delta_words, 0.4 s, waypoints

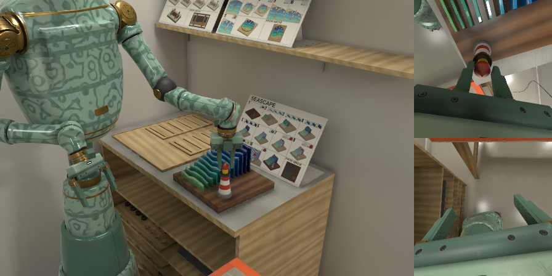R -340 673 1037, 41 87 -27, -54 0 -84, 110. L 71 664 1222, 0 100 -1, 99 0 10, 33. Base. Camera 1707, 0 41 91, 100 -1 0

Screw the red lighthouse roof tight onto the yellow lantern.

R right 0 L right 0 cw 50 close 33 B500500500
